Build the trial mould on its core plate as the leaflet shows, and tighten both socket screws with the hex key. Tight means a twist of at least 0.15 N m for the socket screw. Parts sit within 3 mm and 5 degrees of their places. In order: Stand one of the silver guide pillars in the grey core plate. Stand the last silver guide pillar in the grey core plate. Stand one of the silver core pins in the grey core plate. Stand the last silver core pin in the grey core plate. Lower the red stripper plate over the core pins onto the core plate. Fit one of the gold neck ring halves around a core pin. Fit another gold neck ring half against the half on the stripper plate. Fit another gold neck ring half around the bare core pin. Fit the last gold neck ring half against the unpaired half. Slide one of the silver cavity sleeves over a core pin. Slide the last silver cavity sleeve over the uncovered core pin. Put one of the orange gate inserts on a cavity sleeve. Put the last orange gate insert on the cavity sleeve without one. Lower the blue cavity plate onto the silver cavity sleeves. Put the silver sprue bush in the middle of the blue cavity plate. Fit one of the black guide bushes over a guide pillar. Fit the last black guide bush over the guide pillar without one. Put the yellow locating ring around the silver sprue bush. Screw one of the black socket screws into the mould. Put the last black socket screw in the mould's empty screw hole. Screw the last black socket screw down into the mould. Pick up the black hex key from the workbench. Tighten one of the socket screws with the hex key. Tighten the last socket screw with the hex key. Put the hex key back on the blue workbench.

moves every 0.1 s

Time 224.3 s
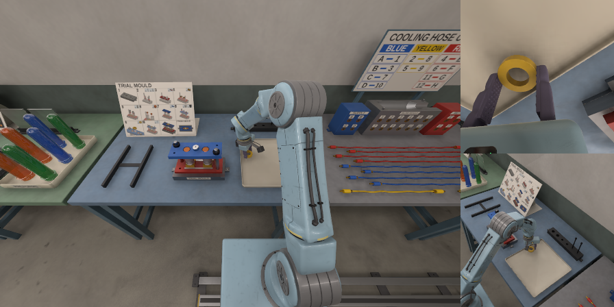C547 R519645381515598491451500413046e535542327 E500547

R488450495500498500500
R479447492500498500500
R472450489500497500500
R464456487500495500500
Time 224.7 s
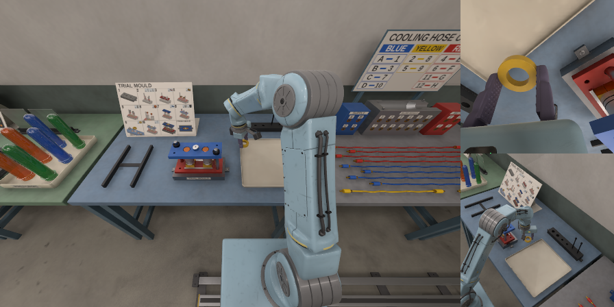C547 R511623378515598492454500411046e533533316 E500547

R458461484500495500500
R453469483499495500500
R450475481499494500500
R448482480500493500500
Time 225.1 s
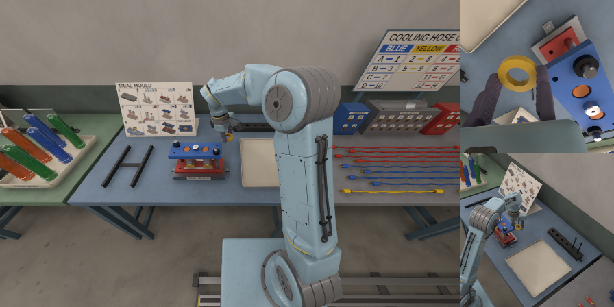C547 R491609370516598493461499408046e526530310 E500547

R445487479500493500500
R445494480500494500500
R450500482500494500500
R461505485500495500500
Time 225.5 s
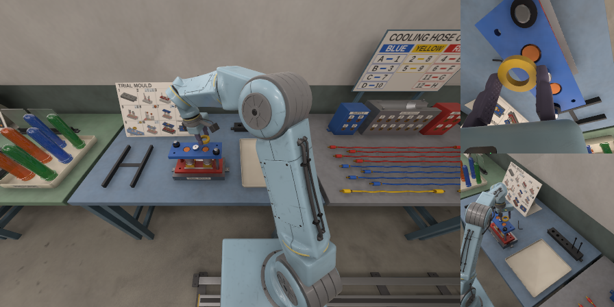C547 R467605362517598495471500404046e515533309 E500547

R476508491500497500500
R488506496
hold
hold
